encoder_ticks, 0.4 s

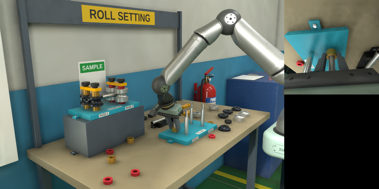R joints 70 40 19 101 -36 63 -31, 240 -439 895, -42 0 -91, 0 -100 0, 29. Torso joints 519. Base. Camera 1135 193 1272, -72 -66 -20, -67 74 -3
2848,2498,2262,3197,1634,2761,1696,29,519,0,0,2048

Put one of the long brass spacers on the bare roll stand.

2848,2501,2262,3198,1632,2758,1699,1,519,0,0,2048
